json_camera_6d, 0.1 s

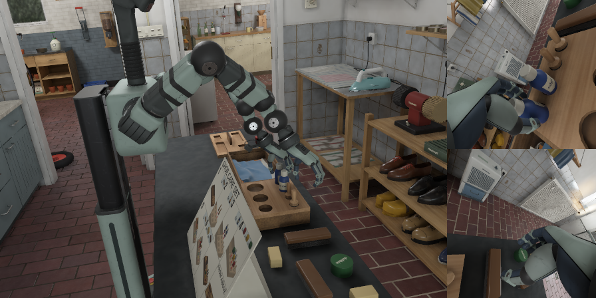R 255 90 1098, 7 92 39, 83 16 -54, 54, tips 13 6 104, 18 73 106, 3 73 106, -11 73 102. L 210 85 1348, 9 91 40, -94 -6 34, 40, tips 13 -11 104, 18 -63 105, 3 -64 106, -11 -58 102. Base. Camera 728, -8 -92 -39
{"right": {"position": [0.255, 0.090, 1.098], "rotation": [0.559, -0.362, 0.746, 0.826, 0.164, -0.539], "gripper": 0.054, "thumb": [0.013, 0.006, 0.104], "index": [0.018, 0.073, 0.106], "middle": [0.003, 0.073, 0.106], "ring": [-0.011, 0.073, 0.102]}, "left": {"position": [0.210, 0.085, 1.348], "rotation": [-0.334, 0.402, -0.853, -0.939, -0.057, 0.340], "gripper": 0.040, "thumb": [0.013, -0.011, 0.104], "index": [0.018, -0.063, 0.105], "middle": [0.003, -0.064, 0.106], "ring": [-0.011, -0.058, 0.102]}, "base": [0.000, 0.000, 0.000]}

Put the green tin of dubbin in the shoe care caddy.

{"right": {"position": [0.255, 0.090, 1.098], "rotation": [0.559, -0.362, 0.746, 0.826, 0.164, -0.540], "gripper": 0.054, "thumb": [0.013, 0.006, 0.104], "index": [0.017, 0.073, 0.106], "middle": [0.003, 0.073, 0.106], "ring": [-0.011, 0.073, 0.102]}, "left": {"position": [0.210, 0.085, 1.348], "rotation": [-0.334, 0.402, -0.853, -0.939, -0.057, 0.340], "gripper": 0.053, "thumb": [0.013, -0.006, 0.104], "index": [0.018, -0.072, 0.105], "middle": [0.003, -0.072, 0.106], "ring": [-0.011, -0.069, 0.102]}, "base": [0.000, 0.000, 0.000]}
